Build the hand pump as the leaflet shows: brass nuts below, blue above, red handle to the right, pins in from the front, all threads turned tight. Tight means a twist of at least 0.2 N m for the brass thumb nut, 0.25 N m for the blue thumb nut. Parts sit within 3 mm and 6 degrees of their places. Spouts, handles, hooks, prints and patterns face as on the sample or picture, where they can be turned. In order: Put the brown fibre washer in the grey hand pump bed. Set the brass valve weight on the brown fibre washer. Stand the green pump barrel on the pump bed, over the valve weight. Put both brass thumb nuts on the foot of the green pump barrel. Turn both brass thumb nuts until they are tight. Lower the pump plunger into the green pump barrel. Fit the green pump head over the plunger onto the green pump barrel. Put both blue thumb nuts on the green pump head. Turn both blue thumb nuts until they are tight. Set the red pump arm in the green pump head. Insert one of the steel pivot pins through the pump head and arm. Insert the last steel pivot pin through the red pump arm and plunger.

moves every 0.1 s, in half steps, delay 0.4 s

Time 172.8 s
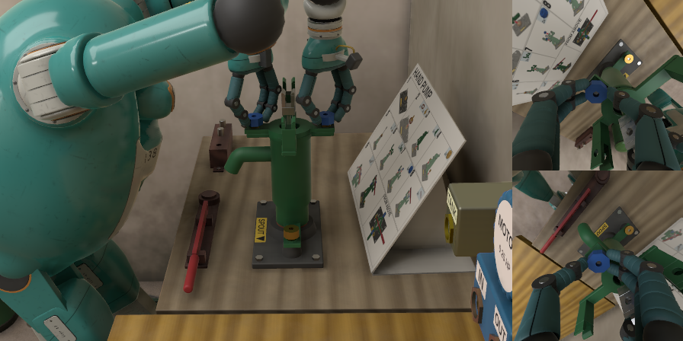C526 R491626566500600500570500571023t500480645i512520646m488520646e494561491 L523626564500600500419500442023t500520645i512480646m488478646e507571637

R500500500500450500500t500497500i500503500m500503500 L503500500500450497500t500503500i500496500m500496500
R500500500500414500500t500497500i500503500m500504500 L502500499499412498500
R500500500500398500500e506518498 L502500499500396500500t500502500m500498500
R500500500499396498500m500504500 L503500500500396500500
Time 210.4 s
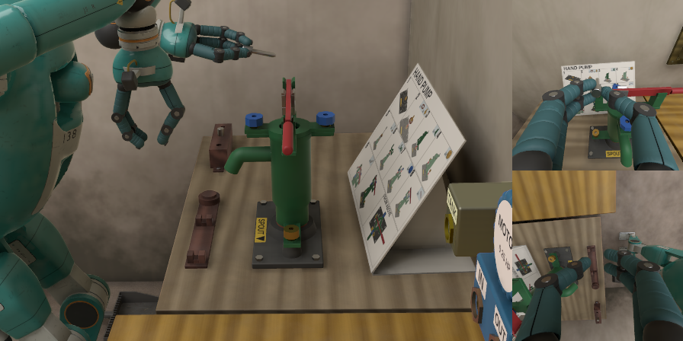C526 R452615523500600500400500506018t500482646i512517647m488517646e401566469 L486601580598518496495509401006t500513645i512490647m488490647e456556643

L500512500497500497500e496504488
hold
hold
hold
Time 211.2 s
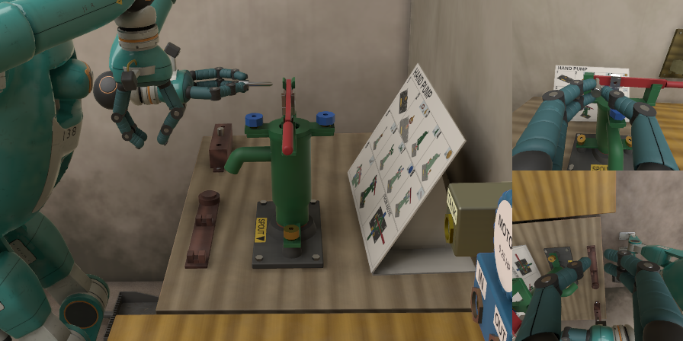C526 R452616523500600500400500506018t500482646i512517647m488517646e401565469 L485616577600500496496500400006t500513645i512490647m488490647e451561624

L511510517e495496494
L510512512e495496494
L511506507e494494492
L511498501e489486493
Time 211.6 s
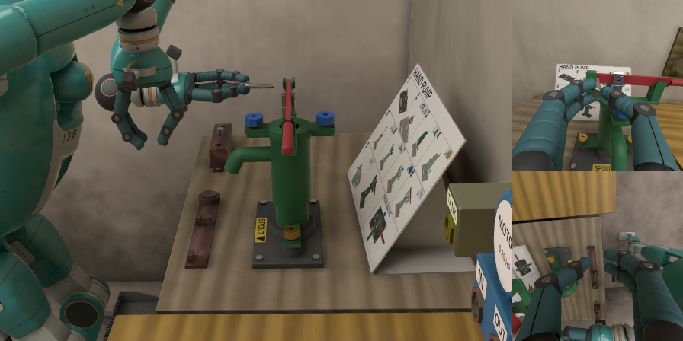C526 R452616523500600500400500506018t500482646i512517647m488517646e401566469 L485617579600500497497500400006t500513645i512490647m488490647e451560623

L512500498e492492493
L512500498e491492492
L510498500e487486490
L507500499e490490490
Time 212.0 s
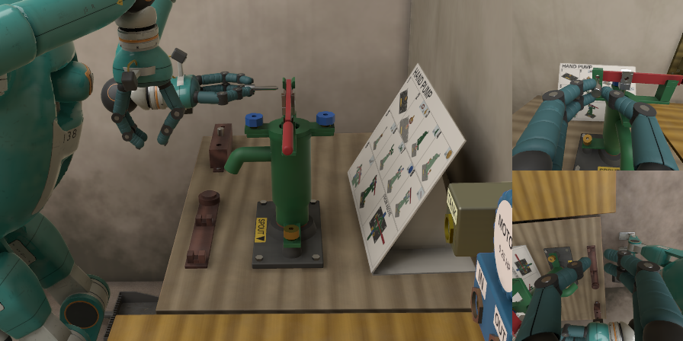C526 R452615523500600500400500506018t500482646i512517647m488517646e401566469 L487619582600499498498500400006t500513645i512490647m488490647e449559622

Le494498492
hold
hold
hold
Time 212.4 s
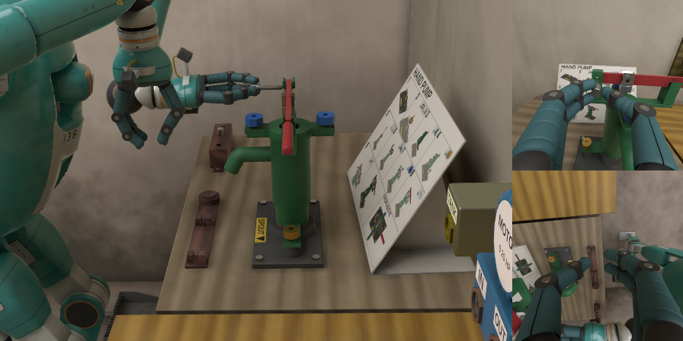C526 R452615523500600500400500506018t500482646i512517647m488517646e401567469 L490619582600499498498500400006t500513645i512490647m488490647e447556620

hold
hold
hold
L503498500e491494492
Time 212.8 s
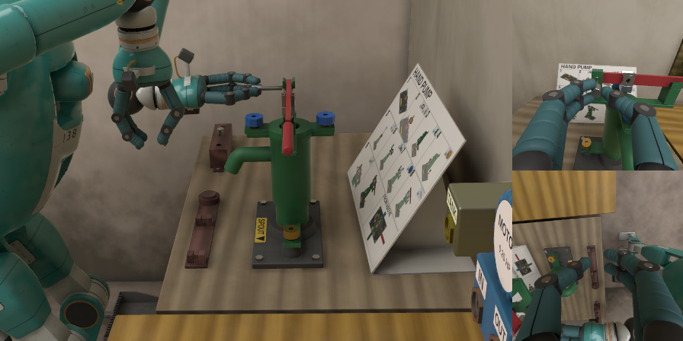C526 R452616523500600500400500506018t500482646i512517647m488517646e401566469 L490619581600499498498500400006t500513645i512490647m488490647e446556619

L507498499e484486487
L507500499e487494487
L506500501e493494495
L506502501
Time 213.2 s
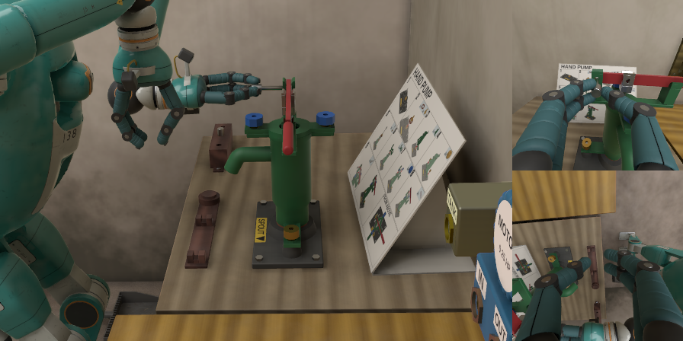C526 R452615523500600500400500506018t500482646i512517647m488517646e401566469 L490619581600499498498500400006t500513645i512490647m488490647e446556619

hold
hold
hold
hold
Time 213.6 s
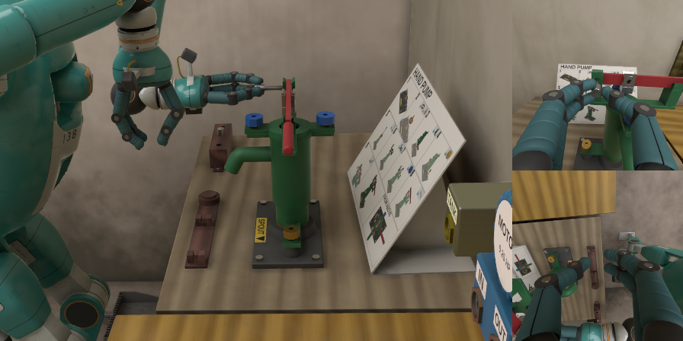C526 R452615523500600500400500506018t500482645i512517647m488517646e401566469 L492619581600499498498500400006t500513645i512490647m488490647e444554617

hold
hold
hold
hold
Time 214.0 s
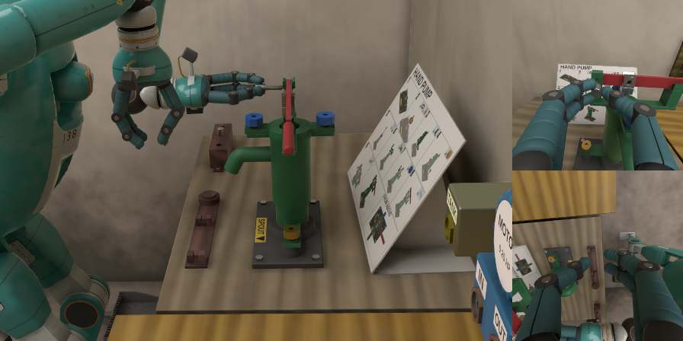C526 R452615523500600500400500506018t500482646i512517647m488517646e401566469 L492619581600499498498500400006t500513645i512490647m488490647e444554617

hold
hold
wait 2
L503500500
L507500499
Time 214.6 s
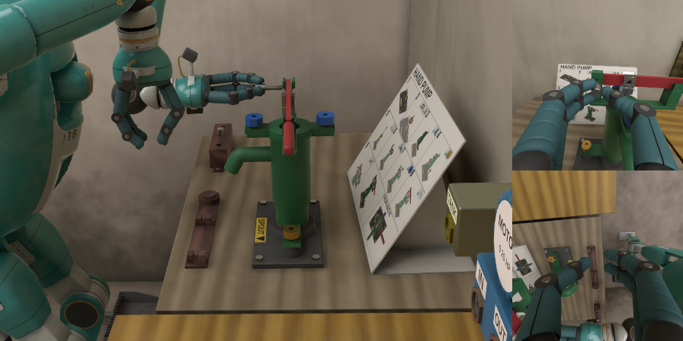C526 R452615523500600500400500506018t500482646i512517647m488517646e401566469 L492619581600499499499500400006t500513645i512490647m488490647e444554617

L514500499
L522500498
L526500500
L526500500
L523500500
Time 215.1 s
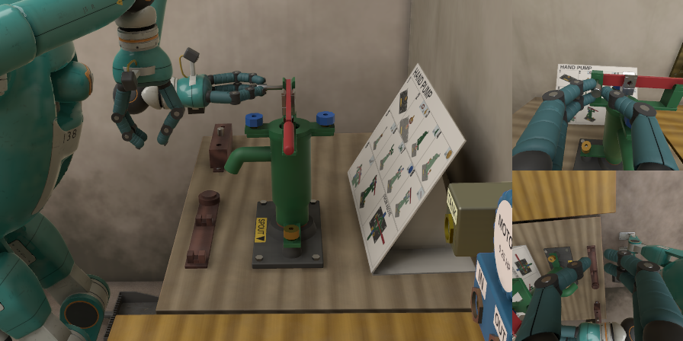C526 R452615523500600500400500506018t500482645i512517647m488517646e401566469 L493619581600499499499500400006t500513645i512490647m488490647e444554618

L517500499
L512500498
L507500499
hold
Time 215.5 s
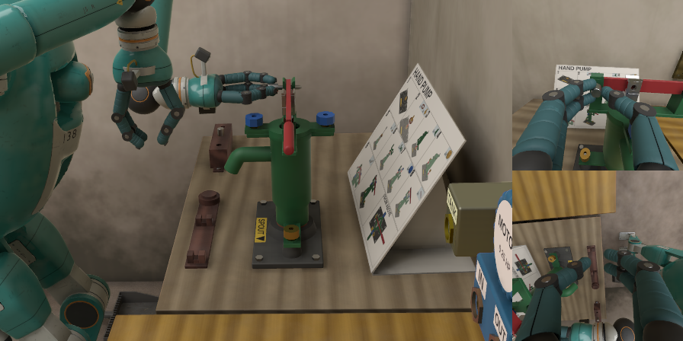C526 R452615523500600500400500506018t500482646i512517647m488517646e401566469 L499619581600499499499500400006t500513645i512490647m488490647e445554619

hold
hold
L503498500
hold
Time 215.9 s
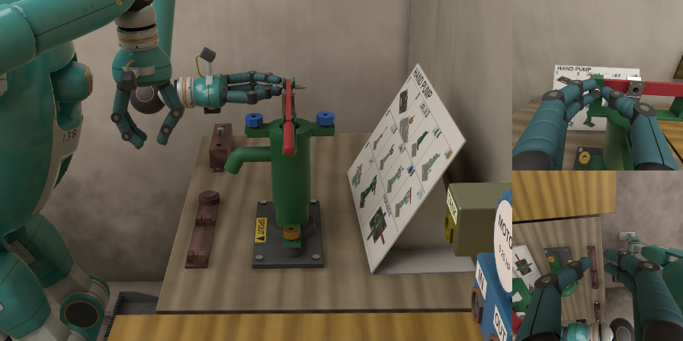C526 R452615523500600500400500506018t500482646i512517647m488517646e401566469 L500619581600499498498500400005t500512645i512490647m488490646e446555620

hold
Lt500496499i500504499m500503500
L503500500t500499500i500501500m500501500
Lt500501500i500499500m500499500
Lt500502500i500498500m500498500
Lt500503500i500497500m500496500
Lt500504500i500495500m500495500
Lt500505500i500492500m500492500
Lt500503500i500495500
Lm500494500
Lm500498500
Lm500501500
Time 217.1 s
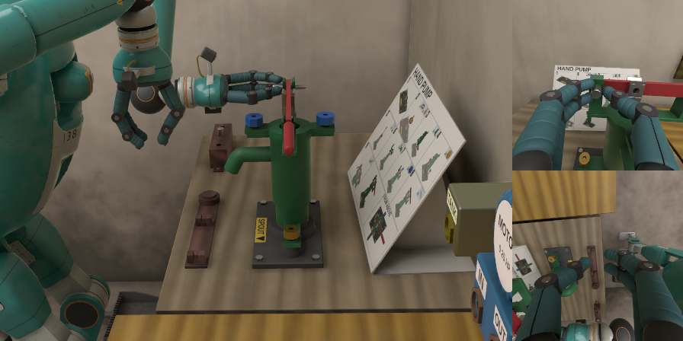C526 R452615523500600500400500506018t500482646i512517647m488517646e401566469 L501619581600499498498500400013t500516645i512486647m488487646e446555620

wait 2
L493500501
L486500501
L478502505500500503500
L473504511499500506500t500501500i500499500m500499500
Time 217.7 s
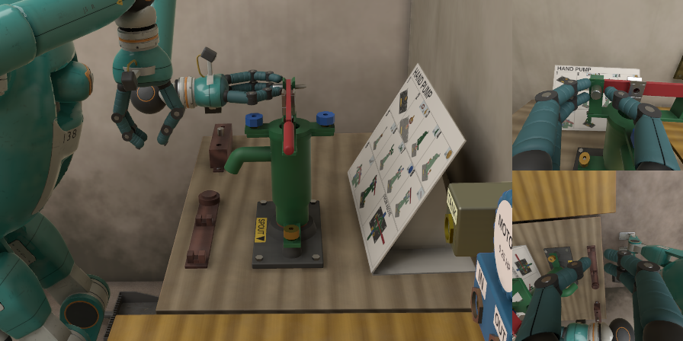C526 R452615523500600500400500506018t500482646i512517647m488517646e401566469 L501619581600499499499500400020t500519645i512482647m488481647e446555620

L477510526500500513500
L486518543501500520500
L500524557501500527500t500501500
L509526565501500533500
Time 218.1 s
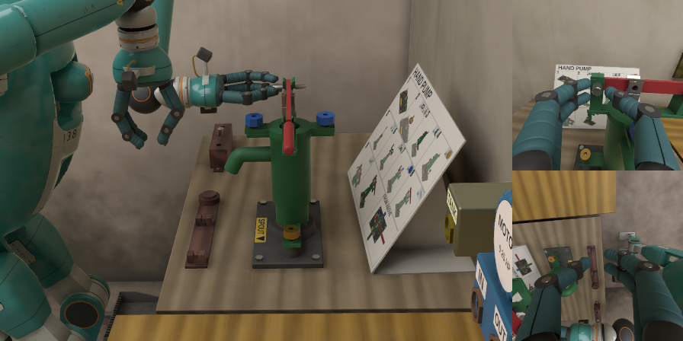C526 R452615523500600500400500506018t500482646i512517647m488517646e401566469 L498619582600500498498500400020t500519645i512482647m488482647e446554620

L512528570499500534500e513468580
L511530571502500534500
L508530571502500534500
L505530570500500536500e509486603
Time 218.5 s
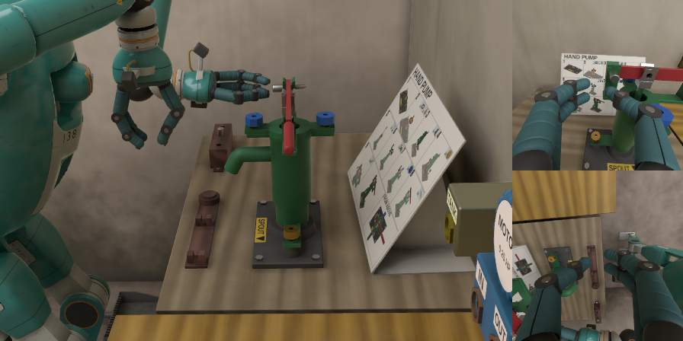C526 R452615523500600500400500506018t500482646i512517647m488517646e401566469 L495623590599514498498501400022t500520645i512481647m488481647e448550628

L498532571502500537500e511502619
L491532572502500537500e507512626
L487532570500500536500e496514616
L484536569500500536500e489516607
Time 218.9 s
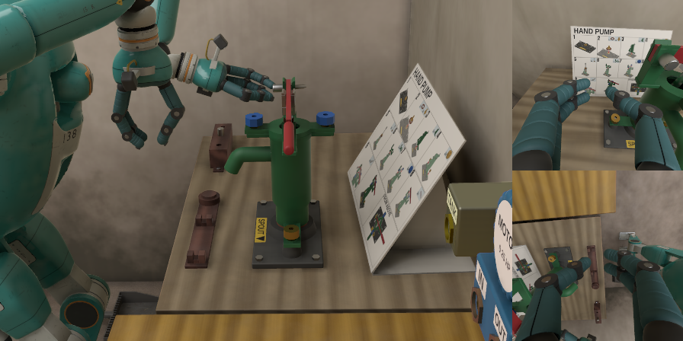C526 R452615523500600500400500506018t500482646i512517647m488517646e401566469 L497630606592539499498501400022t500520645i512481647m488481647e450544646

L483532568502500534500e482516602
L481534569502500537500e478526600
L481534569502500537500e474532595
L480534568500500536500e470524581
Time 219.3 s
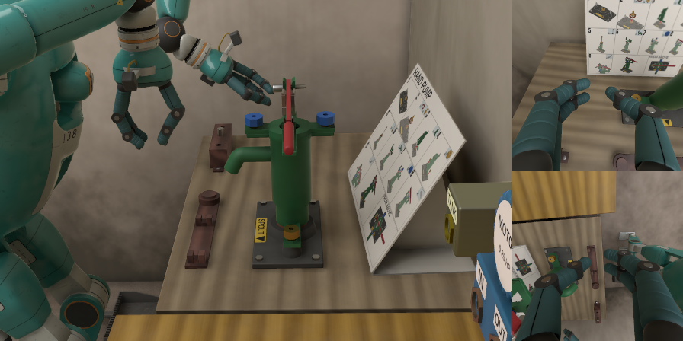C526 R452616523500600500400500506018t500482646i512517647m488517646e401566469 L495638621578563499498501400022t500520645i512481647m488481647e451545672

L472534564500500536500e470526571
L467532560502502534500e471526562
L461532557500502536500e473530553
L457532555502500537500e475526546
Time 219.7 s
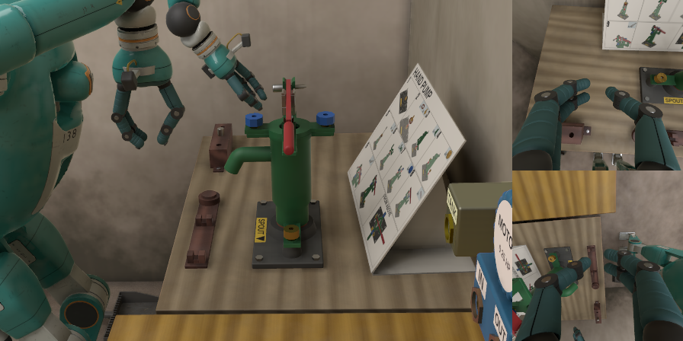C526 R452615523500600500400500506018t500482646i512517647m488517646e401566469 L490645636558581499497501400022t500520645i512481647m488481647e447551694

L456532554502500537500e479522535
L456532551502502534500e481516528
L461528547501502530500e485512520
L466524538500500526500
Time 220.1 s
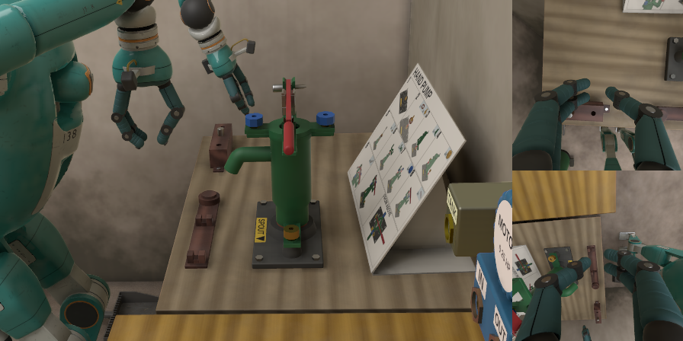C526 R452615523500600500400500506018t500482646i512517647m488517646e401566469 L483653649535594499497500400022t500520645i512481647m488481647e440556708

L476516527501500520500
L485512517500502513500
L495506509
hold
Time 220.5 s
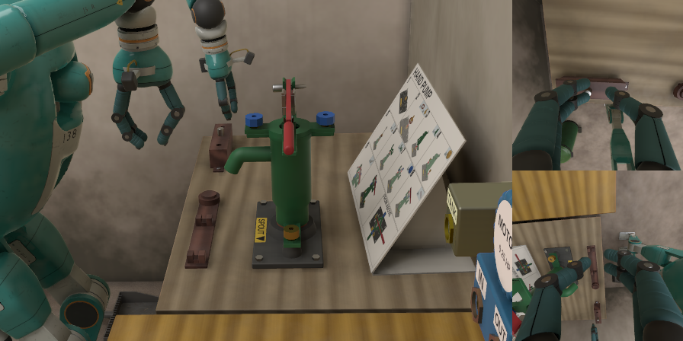C526 R452616523500600500400500506018t500482646i512517647m488517646e401566469 L473659660510599500496500400022t500520645i512481647m488481647e436560715

hold
hold
L499504498
L497512497
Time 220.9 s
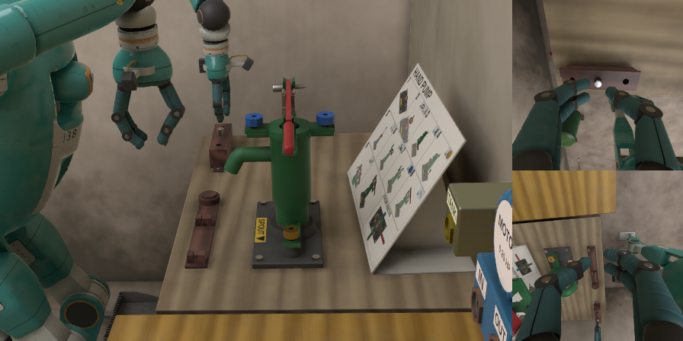C526 R452615523500600500400500506018t500482646i512517647m488517646e401566469 L469662664500600500495500400022t500520645i512481647m488481647e435562717

L496524495
L498532494
L499534496
L500530500
L500522500
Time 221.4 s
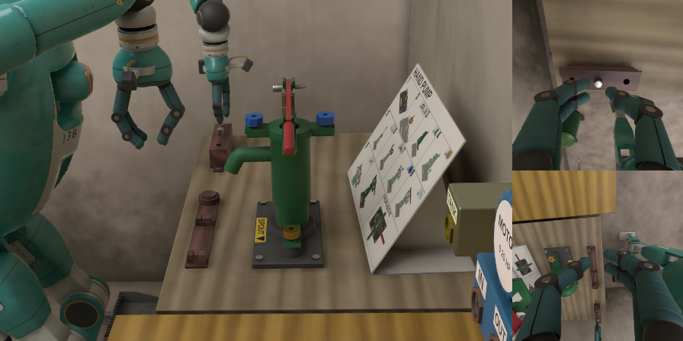C526 R452615523500600500400500506018t500482646i512517647m488517646e401566469 L469663664500600500495500400022t500520645i512481647m488481647e435562717

L500514500
hold
hold
Lt500496500i500505500m500504500
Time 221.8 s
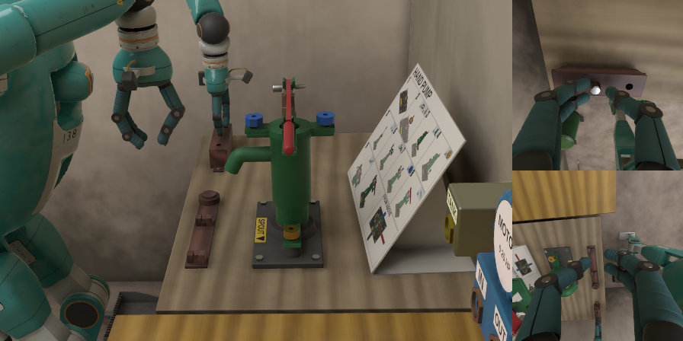C526 R452615523500600500400500506018t500482646i512517647m488517646e401566469 L468670663500600500495500400022t500520645i512481647m488481647e438566715

Lt500495500i500506500m500505500
Lm500505500
Lt500495500i500506500m500505500
Lt500495500i500506500m500505500
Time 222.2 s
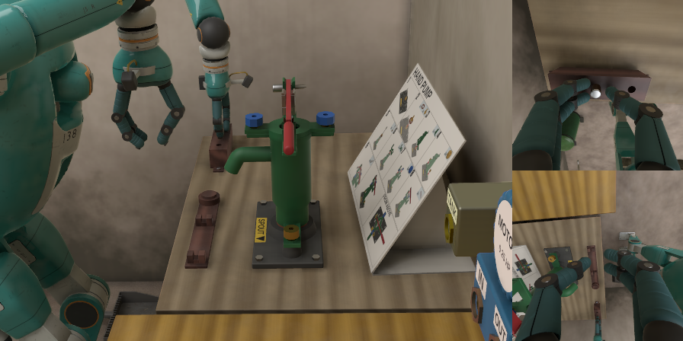C526 R452615523500600500400500506018t500482646i512517647m488517646e401566469 L468672663500600500495500400022t500520645i512481647m488481647e439566715

Lt500495500i500506500m500505500
Lt500501500i500506499m500503500
Lt500498499i500503499m500502499
Lt500494497i500504497m500504497
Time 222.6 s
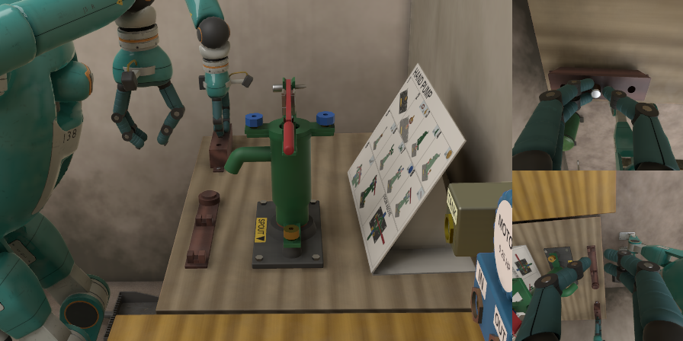C526 R452615523500600500400500506018t500482646i512517647m488517646e401566469 L468672663500600500495500400012t500515645i512487647m488486647e439566715

Li500502498m500503498
Lt500494498m500503499
Li500503499
Lt500496499
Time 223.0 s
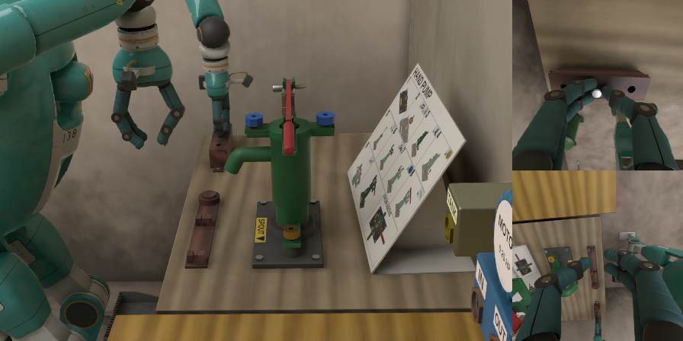C526 R452615523500600500400500506018t500482646i512517647m488517646e401566469 L468672663500600500495500400008t500514646i512491647m488489647e439566715

Lm500504499
hold
Li500504499
L500494500
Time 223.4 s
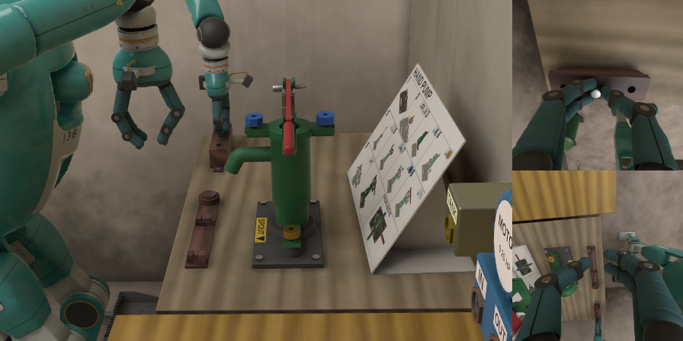C526 R452615523500600500400500506018t500482646i512517647m488517646e401566469 L468672663500600500495500400006t500512645i512490647m488488647e439566715

L500484500t500495498
L500468500m500504498
L500456497
L504446486501500494500
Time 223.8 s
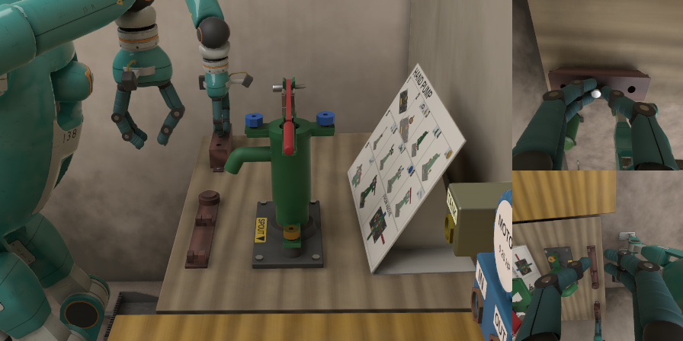C526 R452615523500600500400500506018t500482646i512517647m488517646e401566469 L468672663500600500495500400006t500513645i512491647m488488647e439566715

L507438474500500487500
L515432455500500477500t500494498i500505498m500504499
L520432442499498470500
L524432431499500467500m500505499e510460468
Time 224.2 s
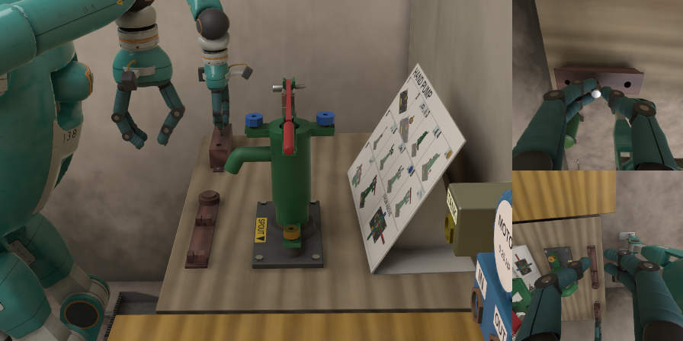C526 R452615523500600500400500506018t500482646i512517647m488517646e401566469 L469666663500600500495500400006t500513645i512491647m488489647e436564716

L526430427500500464500
L526430427498500463500
L526432427498500463500
L525432426498500463500
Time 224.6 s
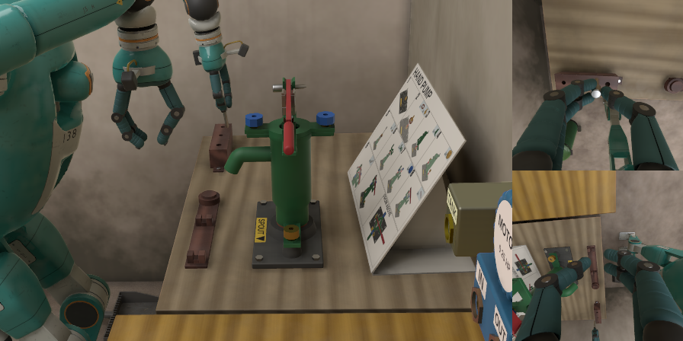C526 R452615523500600500400500506018t500482646i512517647m488517646e401566469 L472651654516599499496500400006t500512645i512491647m488488647e435558715

L525430426498500463500e521464440
L526430427497500461500e517462435
L526432427497500461500e516466428
L525434426498500463500e517470425
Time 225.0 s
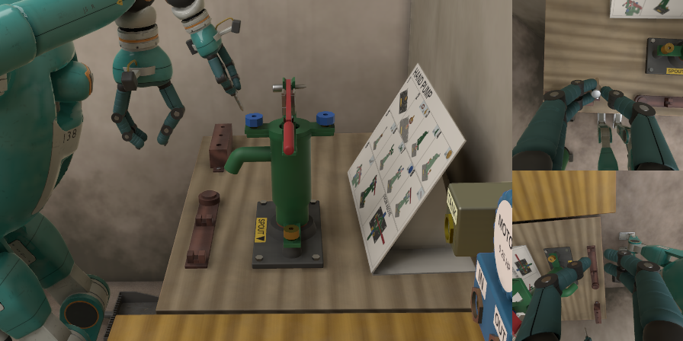C526 R452615523500600500400500506018t500482646i512517647m488517646e401566469 L478636639542591499496501400006t500512645i512491647m488489647e439550705

L525434426498500463500e514474422
L521440424498500463500e512476416
L513452420498500463500e513484405
L502468413498500463500e515494388
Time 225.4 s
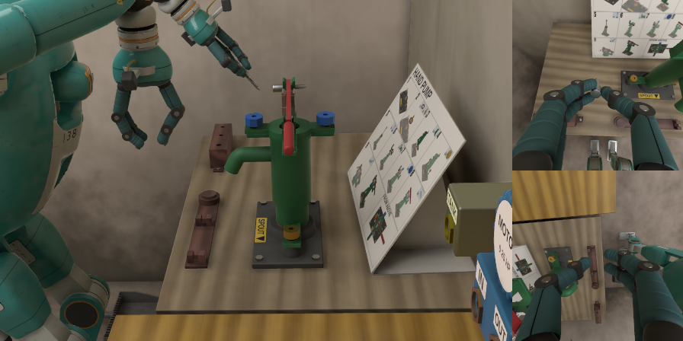C526 R452615523500600500400500506018t500482646i512517647m488517646e401566469 L484621622566575497496500400006t500512645i512491647m488489647e443542691

L493482405498500463500e513504373
L485492402498500463500e508518363
L481504403498500463500e498528360
L481514410500500464500e492540365
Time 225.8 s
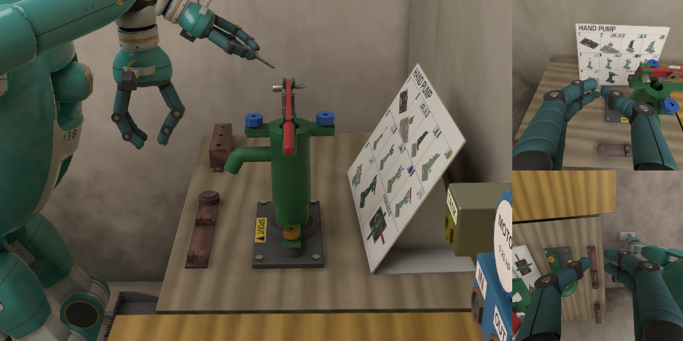C526 R452615523500600500400500506018t500482646i512517647m488517646e401566469 L489608606584554497496500400006t500512645i512491647m488489647e446537672

L483522421500500464500e486548378
L488536443498502468500e477546392
L492546465499502473500e473542409
L495536484501500482500e474528436
